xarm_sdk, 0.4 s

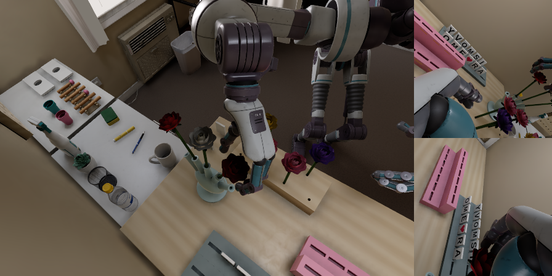R 743 -553 331, 13 -39 -91, 83 54 -11, 77, tips 21 10 154, 30 107 155, 5 107 155. L 641 -158 248, -50 -86 -15, -84 43 34, 119, tips 21 14 152, 30 -130 154, 6 -130 154. Base. Camera 966 -538 807, -51 -16 -84, -12 99 -11
right.set_servo_cartesian([743.1, -553.0, 330.6, -173.0, 23.2, 125.8])
right.set_gripper_position(549)
right.move_thumb(21.1, 9.6, 153.5)
right.move_index(29.6, 106.9, 154.8)
right.move_middle(5.5, 106.8, 154.7)
left.set_servo_cartesian([640.9, -157.7, 248.2, 113.8, -68.2, -52.3])
left.set_gripper_position(850)
left.move_thumb(21.4, 13.6, 151.9)
left.move_index(29.9, -129.7, 153.6)
left.move_middle(5.8, -130.2, 154.5)
base.move(0.0, 0.0, 0.0)

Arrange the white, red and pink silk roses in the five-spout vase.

right.set_servo_cartesian([746.0, -541.7, 353.3, -174.2, 22.9, 124.8])
right.set_gripper_position(547)
right.move_thumb(21.2, 9.4, 153.5)
right.move_index(29.6, 105.9, 154.8)
left.set_servo_cartesian([640.9, -157.8, 248.1, 113.8, -68.2, -52.3])
left.move_thumb(21.3, 13.5, 151.9)
left.move_index(29.9, -129.5, 153.6)
left.move_middle(5.8, -130.0, 154.5)
